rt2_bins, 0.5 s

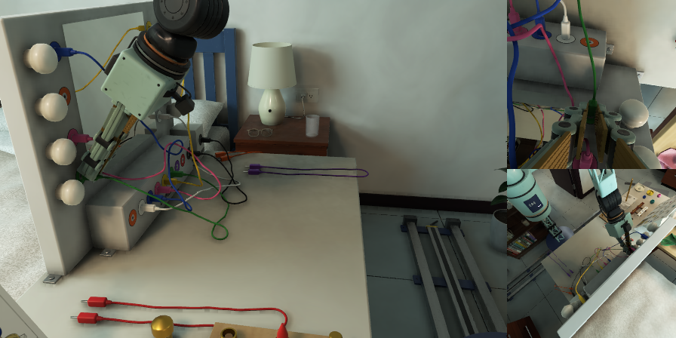R 1000 227 180, 62 0 -79, 0 100 -1, 12. Camera 585 869 479, 17 -90 -41, -98 -17 -2

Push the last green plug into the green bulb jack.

0 135 128 128 128 128 128 255
